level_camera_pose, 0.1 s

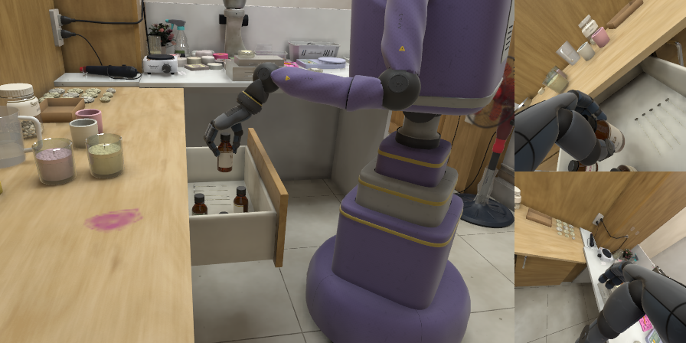R 136 -6 1303, 0 100 0, -82 0 57, 83, tips 17 -11 104, 26 92 107, 7 92 107. L -65 359 904, 1 100 -1, 95 0 31, 29, tips 17 -19 105, 26 -64 107, 7 -64 107. Camera 544, 2 42 91, 100 -4 0
R534498576500600500418500557083t500500500i500500500m500500500 L484590476501600499595500531029t500500500i500500500m500500500

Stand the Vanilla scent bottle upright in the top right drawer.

L481601476500600500595500531014t498480494i500515495m500508498
